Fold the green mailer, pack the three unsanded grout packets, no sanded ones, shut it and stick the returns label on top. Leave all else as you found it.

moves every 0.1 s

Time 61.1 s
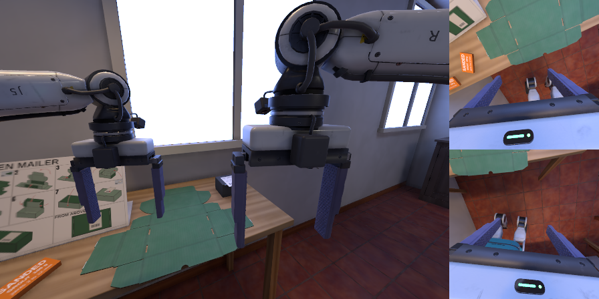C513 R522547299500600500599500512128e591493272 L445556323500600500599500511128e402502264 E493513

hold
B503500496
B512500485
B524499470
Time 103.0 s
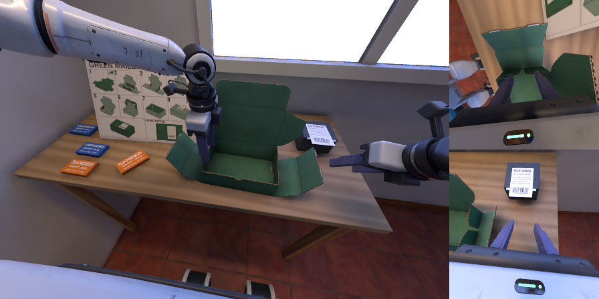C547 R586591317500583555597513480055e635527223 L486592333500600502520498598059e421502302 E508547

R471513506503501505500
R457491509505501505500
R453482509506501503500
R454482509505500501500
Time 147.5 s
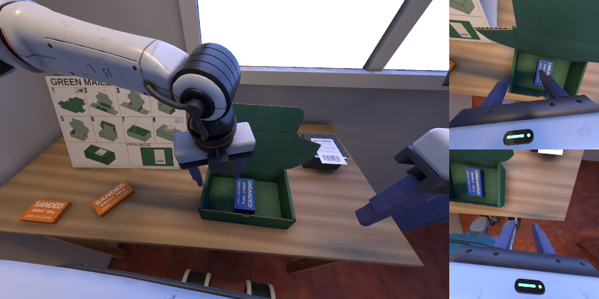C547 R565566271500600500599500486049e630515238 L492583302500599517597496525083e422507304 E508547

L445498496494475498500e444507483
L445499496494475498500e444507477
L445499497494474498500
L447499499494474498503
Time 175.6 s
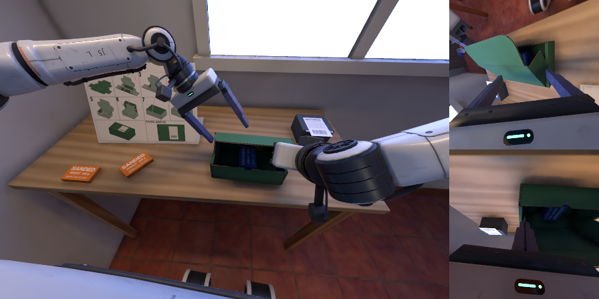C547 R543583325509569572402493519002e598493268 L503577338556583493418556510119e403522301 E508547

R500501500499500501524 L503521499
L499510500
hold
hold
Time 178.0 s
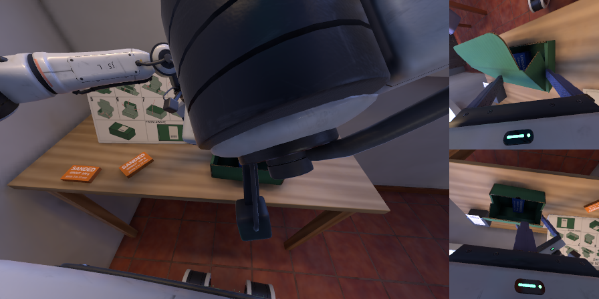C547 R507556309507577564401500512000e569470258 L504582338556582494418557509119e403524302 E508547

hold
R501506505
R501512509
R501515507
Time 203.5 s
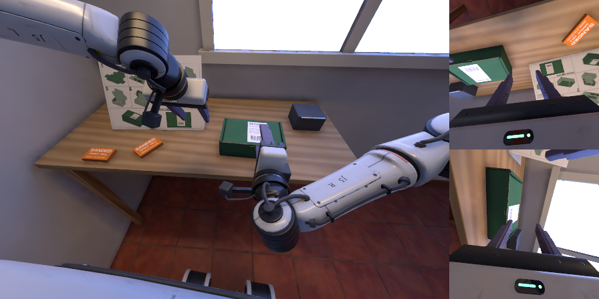C547 R527575334513521597503402521064e588538288 L476569349508583556401500514064e404490287 E508547

hold
hold
hold
hold
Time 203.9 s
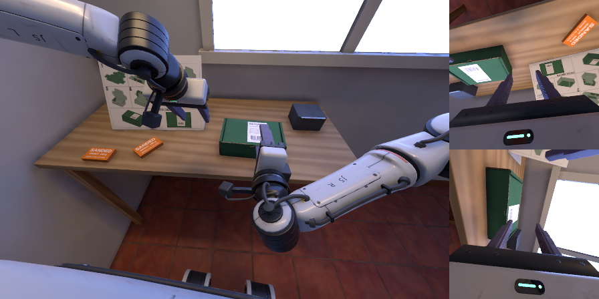C547 R527575334513521597503402521064e588538288 L476569349508583556401500514064e404490287 E508547

done
